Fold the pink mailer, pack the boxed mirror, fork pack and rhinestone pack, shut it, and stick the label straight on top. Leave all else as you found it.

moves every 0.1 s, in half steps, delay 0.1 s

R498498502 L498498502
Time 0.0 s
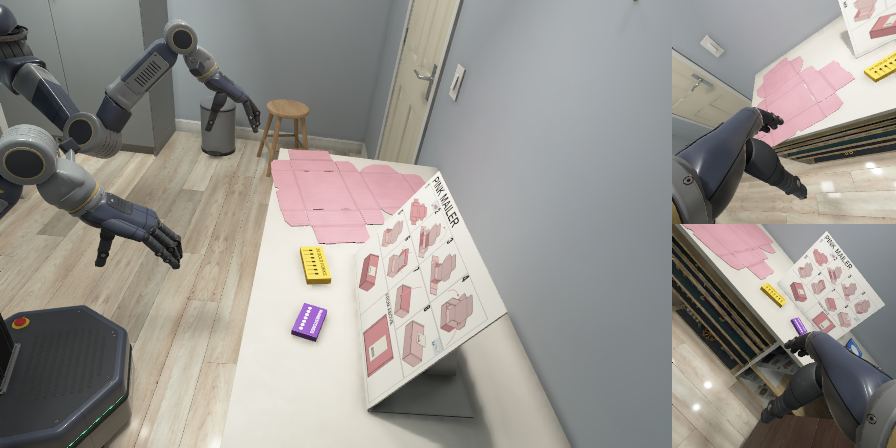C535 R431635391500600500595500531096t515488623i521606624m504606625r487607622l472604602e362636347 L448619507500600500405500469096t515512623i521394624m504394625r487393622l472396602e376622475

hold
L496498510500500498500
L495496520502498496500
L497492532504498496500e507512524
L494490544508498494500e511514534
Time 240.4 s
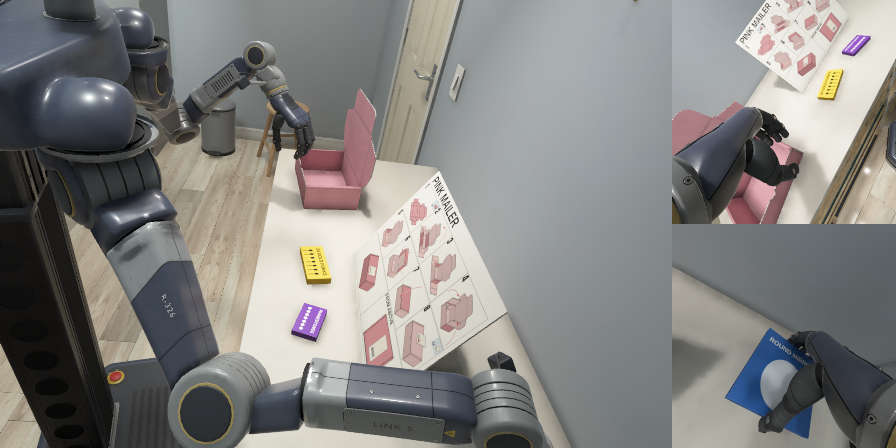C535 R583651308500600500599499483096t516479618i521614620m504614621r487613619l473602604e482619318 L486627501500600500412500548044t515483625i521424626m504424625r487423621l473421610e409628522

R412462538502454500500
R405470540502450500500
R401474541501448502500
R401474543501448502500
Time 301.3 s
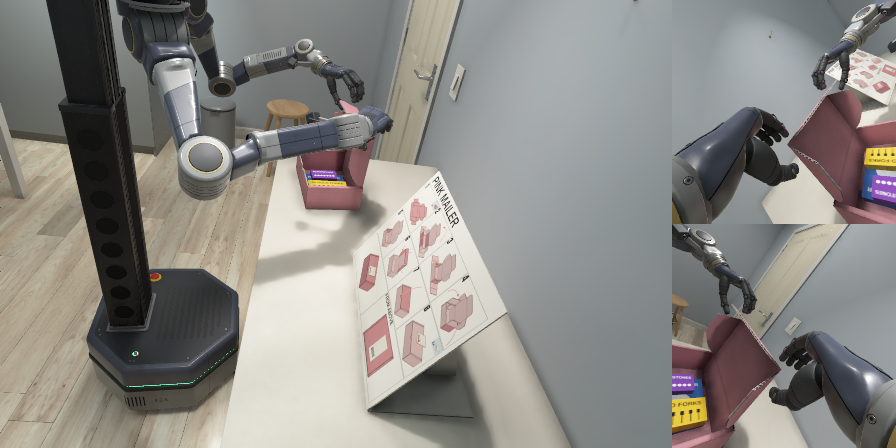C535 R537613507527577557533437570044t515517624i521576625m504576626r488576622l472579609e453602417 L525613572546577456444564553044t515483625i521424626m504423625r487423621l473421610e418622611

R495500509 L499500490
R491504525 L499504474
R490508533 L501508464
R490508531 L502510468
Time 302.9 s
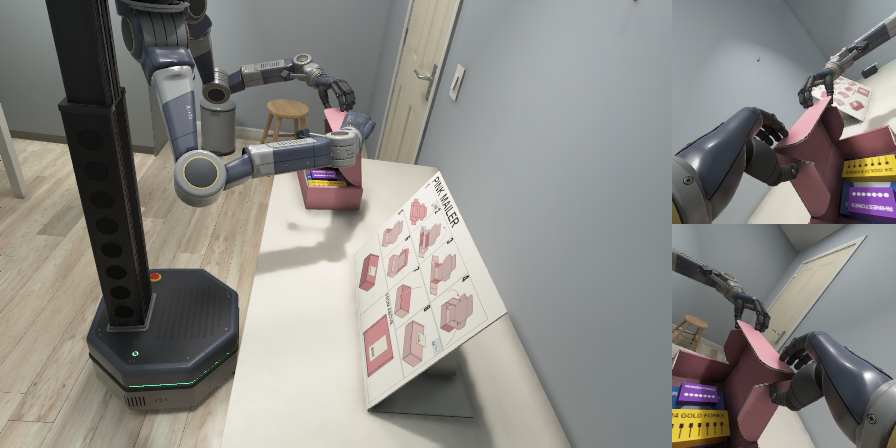C535 R525620513516570570515428568045t515517624i521576625m504578625r488576622l472579609e449612424 L516620562541569441461572558046t515483625i521424625m504422625r487423621l473421610e415627605

R472520494508474499500 L472520496492526497500e507494509
R474522495514482500500m500497500 L474522499489518494500e494502497
R473524492516486498500 L472524498485514494500t500495500m500502500r500504500l500504500
R471526490514486498500e494512513 L470526498485516494500t500492499i500503500
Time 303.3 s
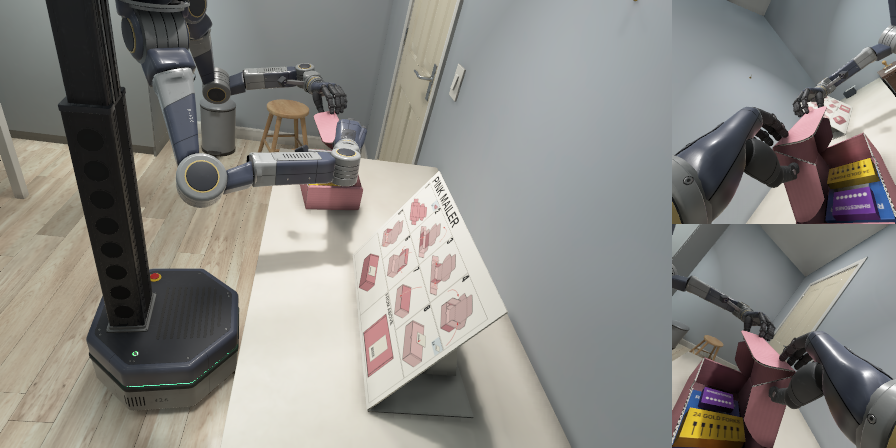C535 R520623512507563577505422563044t515518625i521576625m503577625r488576622l472579609e449614426 L511623561534563431472578557046t516483624i521424625m505421626r487423621l473421610e415627605

R473526490508484501500m501497500 L472526498494516497500t500493500
R472524494496484501500t500501499 L472524496504514502500m500504499r500502500l500502500
R470522498486490500500i500498500 L473522492513510506500i500503500r500502500
R470522500480498499500t500500499 L473522490519502507500t501497500i499504500l500502500
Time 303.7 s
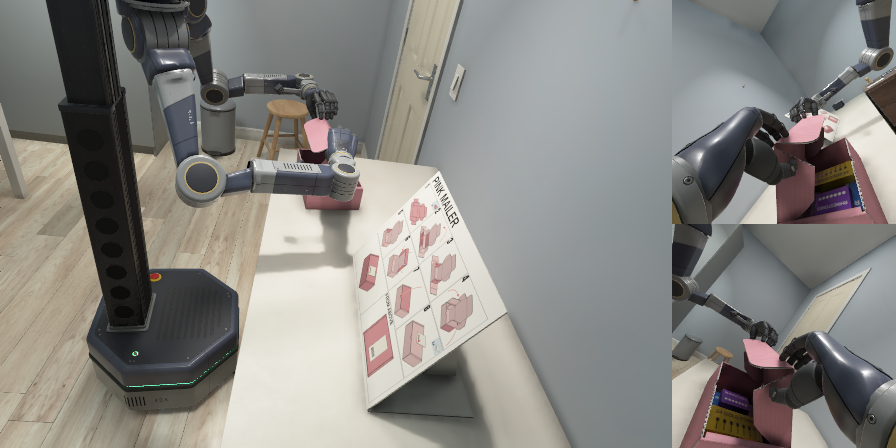C535 R514628511498562579498421562044t515518625i521576625m504576625r488576622l472579609e448616428 L504628560527561426479579557039t515478624i521424625m504422625r487428621l473426610e414627603

R472526500478504499500 L473524490521496509500
R474526499478510501500m501499501 L475526491521488509500t500498500i499501500
R482520500484512502500e472500482 L483520494515488506500t500501500
L492508497508494503500i500499500
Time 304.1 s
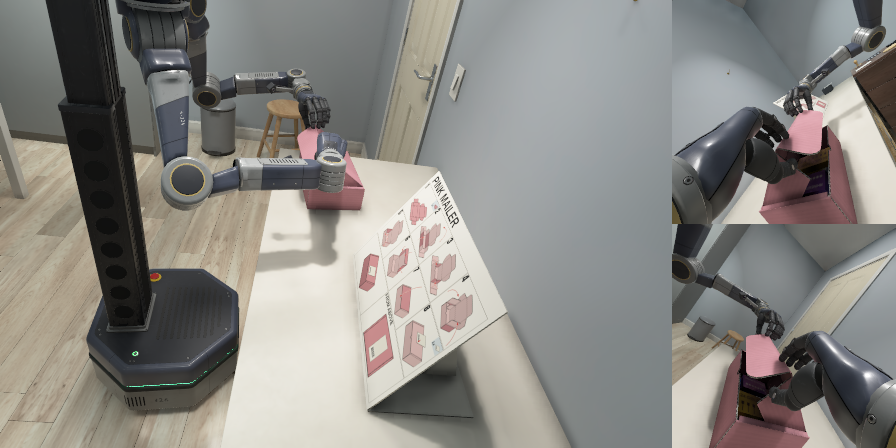C535 R508634510501573568502432573043t515517624i522575625m504575626r488576622l472579609e442616425 L499634559527573437472568567035t516476624i521427625m504425625r487429621l473427610e409630600

R498502500498502500500 L498502500t499507500i500496500m500499500r500494500l500494500
Ri499500500 Lm500499501
Rm500500499 Li500496501
R498484488t500492500i499508500m500509499r500508500l500507500 Li500499500
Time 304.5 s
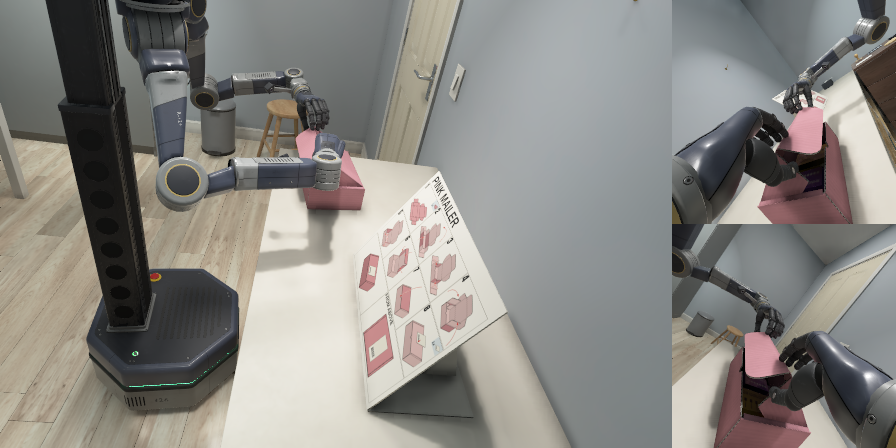C535 R508635510503574567503433574043t515518624i521576625m505575626r488576622l472579609e440616423 L499635559527575439470567568044t515482624i521423625m504424626r487423621l473422610e407631598

R495456463t500487500i499516500m499516499r500513500l501510500
R490448466496510503500i500514500m499513500r500512500l501509500 Li500501500
R484462496489530509500i501506500e461486471 Li500501500
R483478524484544512500m500501500e455486472 Lm500501499
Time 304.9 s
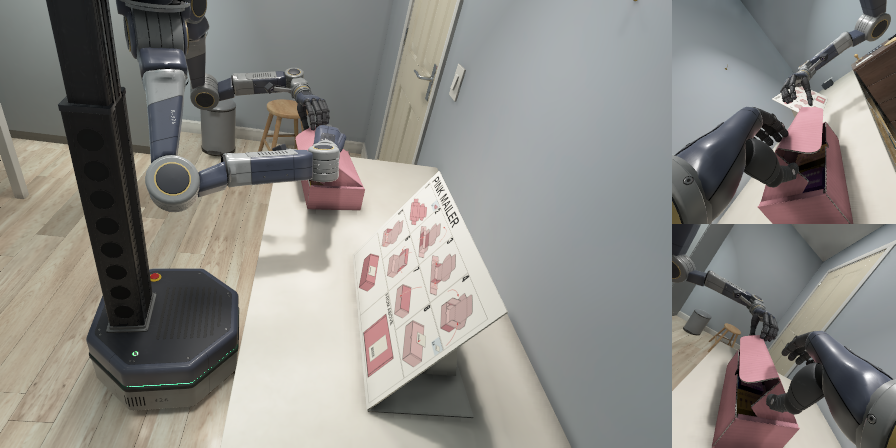C535 R507627505505576564509435576069t515506624i520590626m504589625r488589622l473589609e438614420 L499635559527574439470567568045t515483624i521423625m504423626r487423621l473421610e407631598

R484488532484552514500e466476467
R486492532486550512500l500501500e489460462
R488494527489540511500e510458467
R491496523491532509500l500501500e518476486
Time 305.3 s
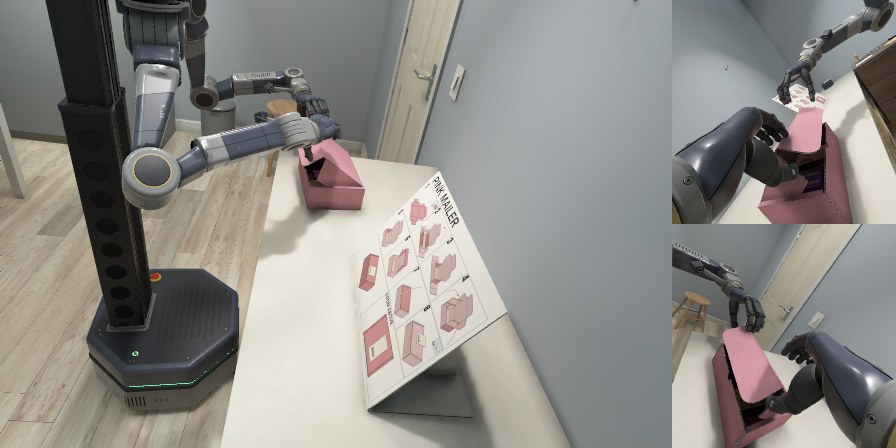C535 R504625511519584550543447573070t515504624i521590626m504590625r488590622l473590609e431608412 L499635559527574439470567568044t515483624i521424625m504423625r487423621l473421610e407631598

R489498525491530507500l500501500e504522519
R488498527491532509500e488570559
R492498527489538511500
R494496528487542510500 Lm500502500
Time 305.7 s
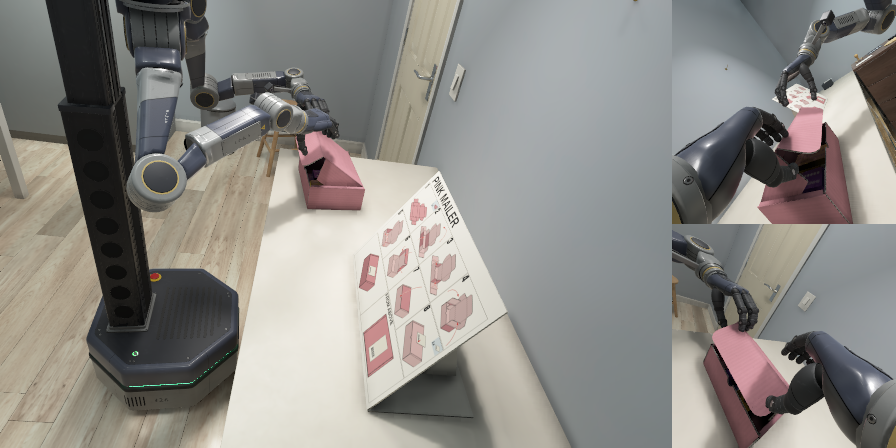C535 R503625516523589539563455564070t515504624i521590626m504590625r488590622l473591609e431612416 L499635559527574439470567568044t515483624i521424625m504423625r487423621l473421610e407631598

R493496525487540508500
R493498523487538508500
R493500523487538510500e526538598
R493504523487536510500
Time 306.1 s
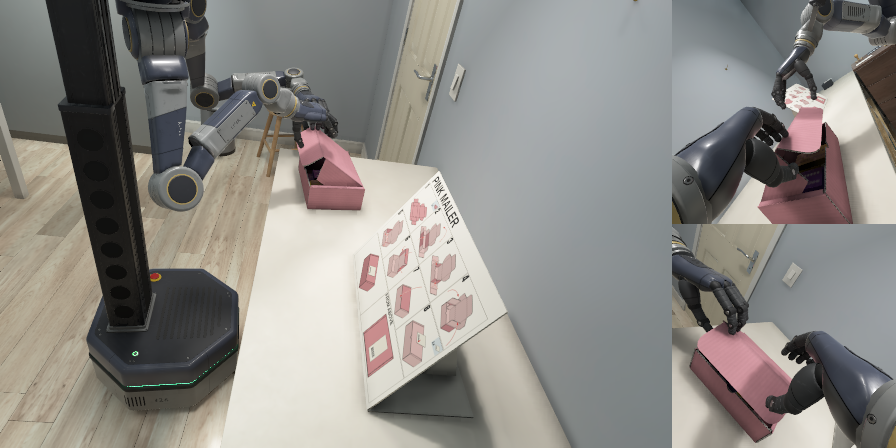C535 R502624521526594523582466545070t515504624i521590626m504590625r488590622l473590609e433627438 L499635559527574439470567568044t515483624i521424625m504423625r487423621l473421610e407631598

R493506521487536510500
R495504522487536510500 Lm500503500
R494512533489532507500
R493530552493522505500
